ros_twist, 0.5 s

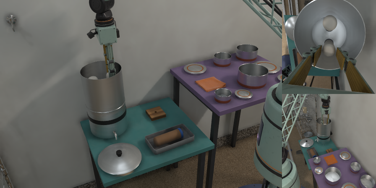R 871 13 342, 0 0 -100, 70 -72 0, 56. Base. Camera 111 1046 983, 42 -74 -53, -88 -47 -6

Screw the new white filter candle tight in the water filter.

twist: {linear: {x: -0.001, y: 0.000, z: -0.056}, angular: {x: 0.01, y: 0.00, z: 1.51}}
gripper: {position: 0.016}
cmd_vel: {linear: {x: 0.000, y: 0.000}, angular: {z: 0.000}}
